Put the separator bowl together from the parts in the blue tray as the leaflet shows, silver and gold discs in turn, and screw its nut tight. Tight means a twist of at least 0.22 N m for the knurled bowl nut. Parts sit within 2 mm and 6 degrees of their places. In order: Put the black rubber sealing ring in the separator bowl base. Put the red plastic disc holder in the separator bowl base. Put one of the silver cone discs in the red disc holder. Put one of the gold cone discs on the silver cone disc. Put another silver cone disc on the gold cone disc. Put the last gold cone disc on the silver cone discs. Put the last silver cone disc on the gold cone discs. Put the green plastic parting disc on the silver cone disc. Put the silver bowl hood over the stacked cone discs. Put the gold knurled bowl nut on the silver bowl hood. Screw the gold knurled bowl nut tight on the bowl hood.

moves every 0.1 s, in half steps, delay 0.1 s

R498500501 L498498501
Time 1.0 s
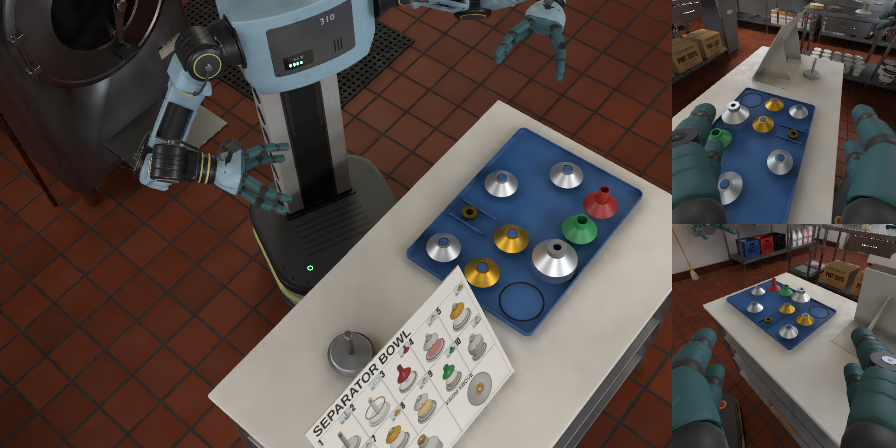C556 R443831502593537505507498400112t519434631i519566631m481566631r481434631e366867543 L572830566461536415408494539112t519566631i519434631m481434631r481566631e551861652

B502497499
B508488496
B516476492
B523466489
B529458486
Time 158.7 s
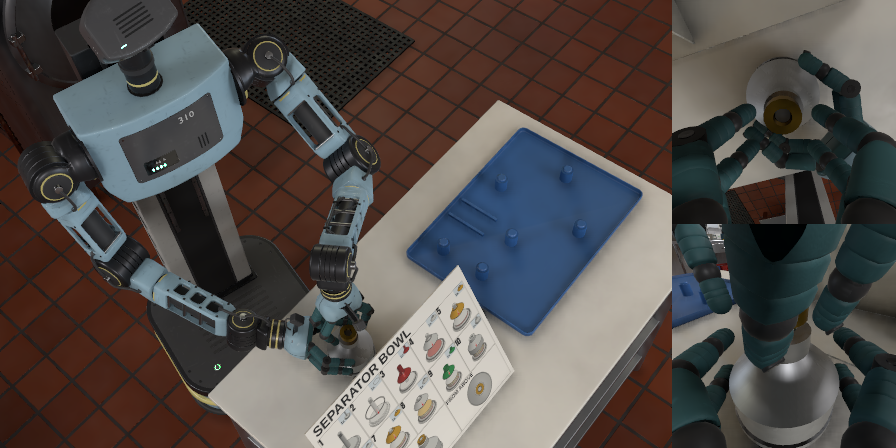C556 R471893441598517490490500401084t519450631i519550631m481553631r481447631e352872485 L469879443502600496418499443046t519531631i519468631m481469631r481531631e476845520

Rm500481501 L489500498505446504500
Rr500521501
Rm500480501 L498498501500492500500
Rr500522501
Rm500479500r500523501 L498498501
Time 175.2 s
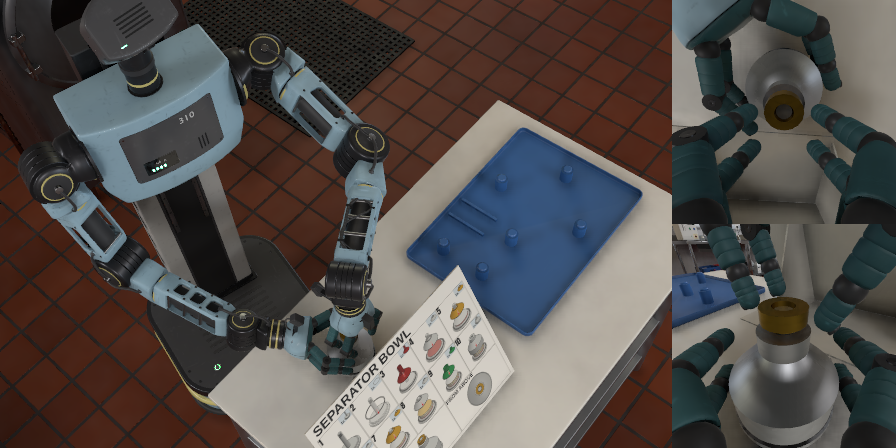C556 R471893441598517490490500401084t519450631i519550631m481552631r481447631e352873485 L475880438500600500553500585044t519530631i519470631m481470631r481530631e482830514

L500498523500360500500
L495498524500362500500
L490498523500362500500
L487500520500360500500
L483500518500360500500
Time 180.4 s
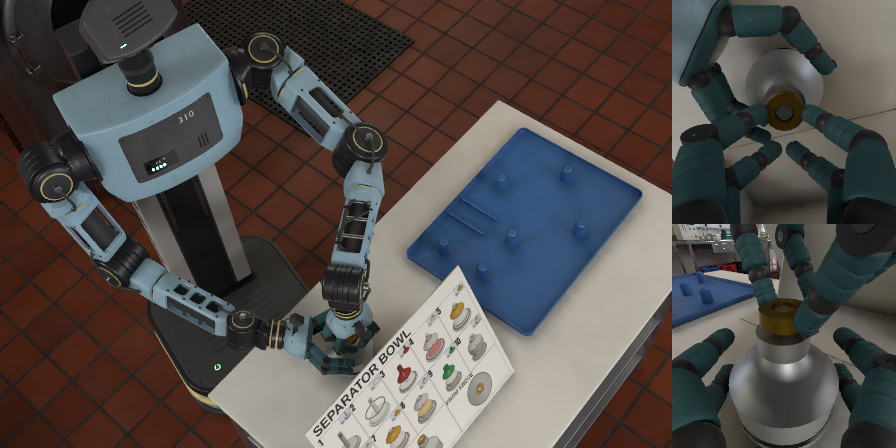C556 R471893441598517490490500401084t519450631i519550631m481552631r481447631e352872485 L473880436500600500590500543027t518522631i519479631m481491628r481510628e481828513

L477500500500640500500t500490498i500518494m500506498r500495498
L478500504500640500500t500489497i500520493m500506498r500494498
L479500508500640500500
L481502514499642498500t500490497i500518494m500502499r500497499
L483502518499642498500t500492498i500516495m500500499r500499500e513490508
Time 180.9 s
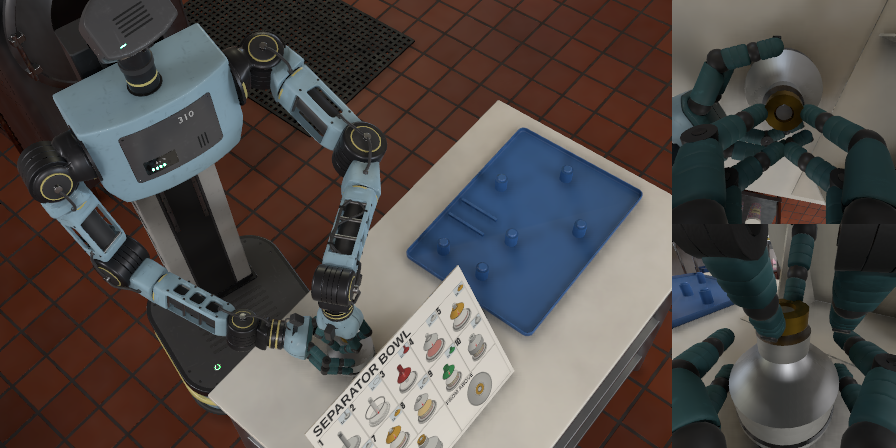C556 R471893441598517490490500401084t519450631i519550631m481552631r481447631e352872485 L468880436500600500585500448026t518521631i519479631m481494627r481507627e481826512

L487500520500642500500t500493498i500514495m500498500r500501500e516486511
L490500520500632500500t500494498i500513496m500498501r500502501
L494500515500596500500i500512496m500498501r500503501
Li500514496m500500501r500501501
L498500504t500492498i500517495m500502499r500498499
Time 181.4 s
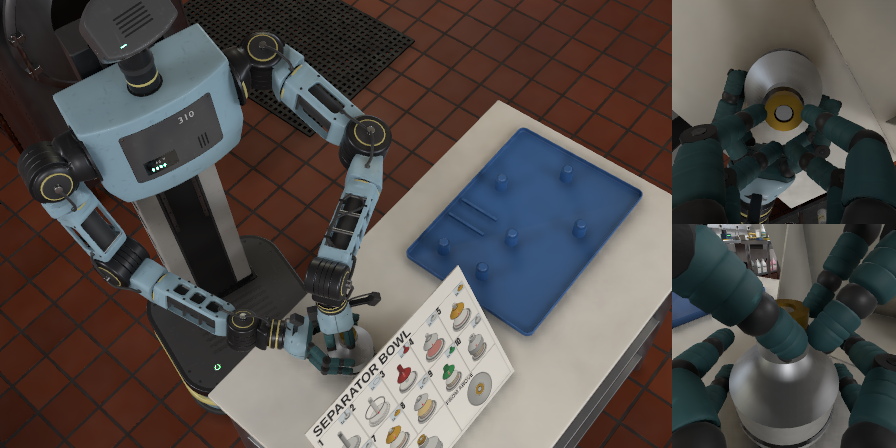C556 R471893441598517490490500401084t519450631i519550631m481552631r481447631e352872485 L466880440500600500514500401027t519521630i519479631m481491628r481509628e484824514

Lt500490498i500519494m500505498r500495498
hold
Lt500491497i500517494m500503499r500498499
Lt500496499i500509498m500501500r500499500
Lt500500499i500501500m500499500r500501500
Lt500502500i500498500m500497500r500503500
Lt500504500i500496500m500495500r500505500
L498498501t500510500i500491499m500484502r500516502
Li500491499m500483503r500517503
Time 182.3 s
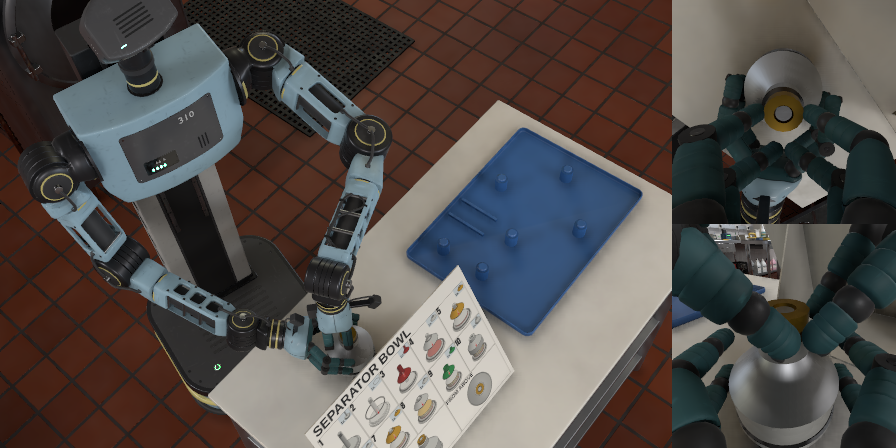C556 R471893441598517490490500401084t519450631i519550631m481552631r481447631e352872485 L466881440500600500509500400031t519523631i519476631m481491627r481509627e485824514

Lt500504501i500495500m500484503r500516503
Li500499500m500490502r500510502
Lt500499500m500494501r500506501
hold
hold
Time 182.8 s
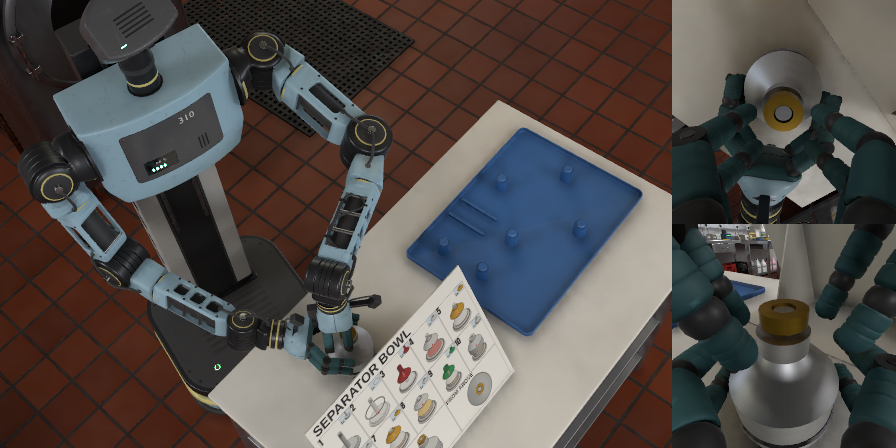C556 R471893441598517490490500401084t519450631i519550631m481552631r481447631e352872485 L466881440500600500509500400045t519530631i519469631m481472631r481528631e485824514

hold
L499498498500476500500m500499500
L501498492500434500500
L505498486500396500500
L508498484500372500500r500501500
L511498484500364500500
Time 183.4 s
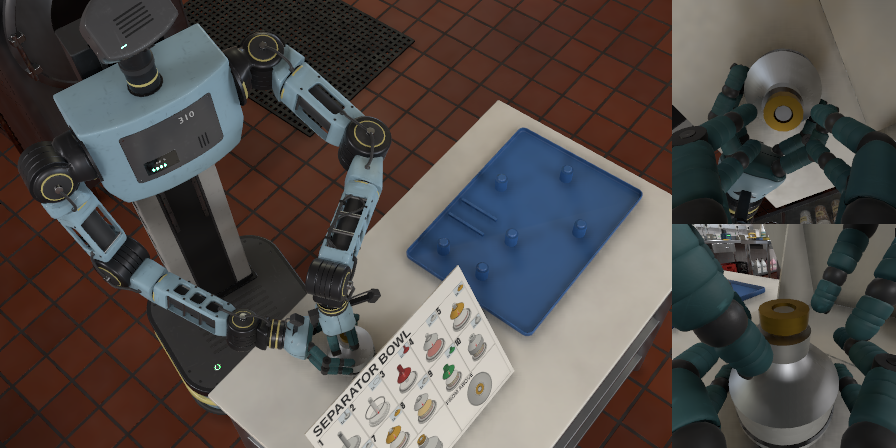C556 R471893441598517490490500401084t519450631i519550631m481552631r481447631e352872485 L467880439500600500538500407045t519530631i519469631m481470631r481529631e484825513

L515498486500362500500
L516498491500360500500e491504494
L519500496500360500500e495504496
L520500500499360498500e498504497
L521500504500360500500
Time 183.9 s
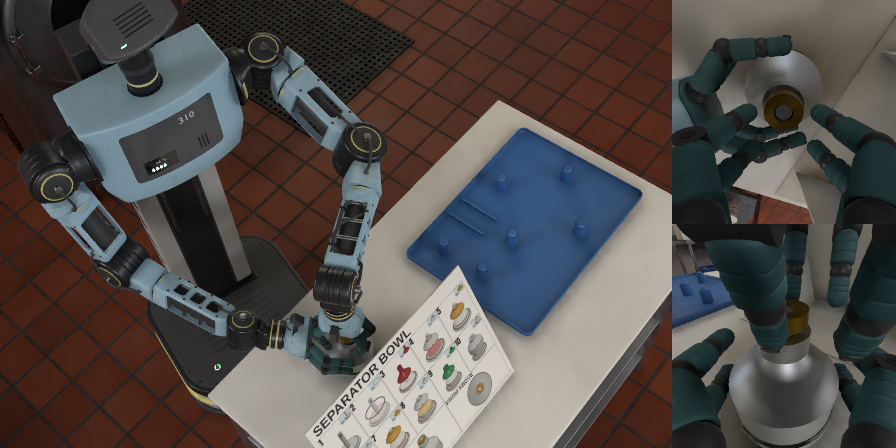C556 R471893441598517490490500401084t519450631i519550631m481552631r481447631e352872485 L470880436500600500598501480045t519530631i519469631m481470631r481530631e481826512

L519498508500360500500
L518498511500360500500
L515498516500360500500
L512500519500360500500
L508498521500360500500
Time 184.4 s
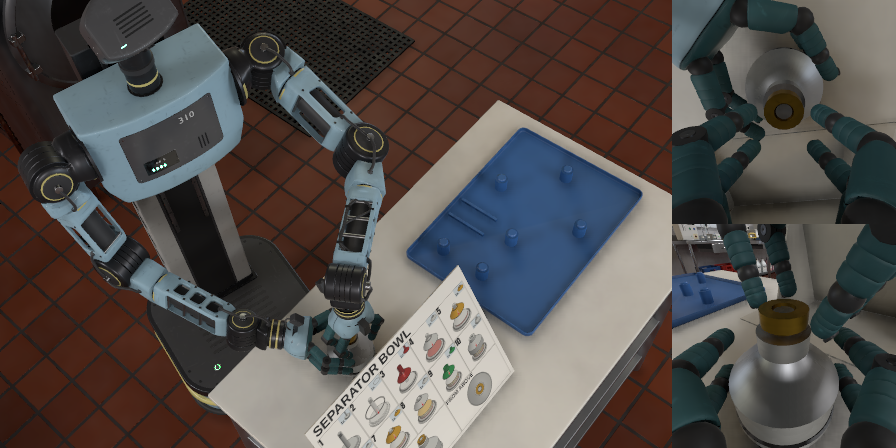C556 R471893441598517490490500401084t519450631i519550631m481552631r481447631e352872485 L474880437500600500569500572045t519530631i519469631m481470631r481530631e482829513

L505500524500360500500e508516517
L501498524500360500500
L495500524500362500500
L491498522500360500500
L486500521500360500500
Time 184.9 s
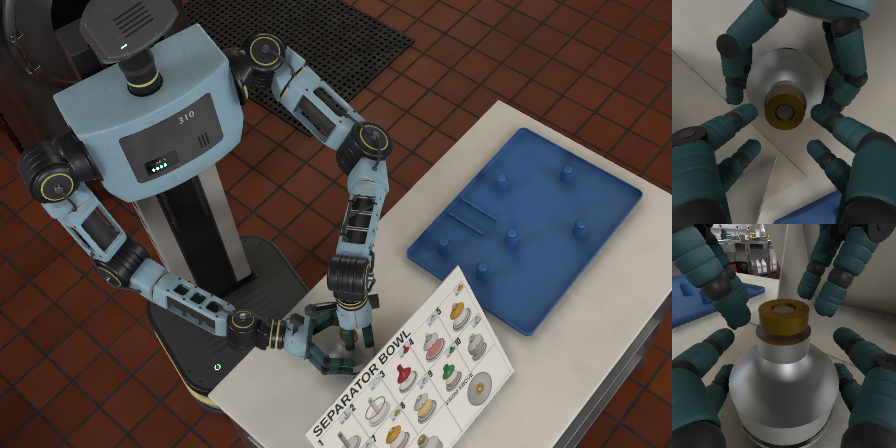C556 R471893441598517490490500401084t519450631i519550631m481552631r481447631e352872485 L476880441500600499477501597045t519530631i519469631m481470631r481530631e483833518

L483498518500360500500
L479498516501360502500
L478498511501360502500e484524499
L478500507500360500500e482522496
L477500502502360499500
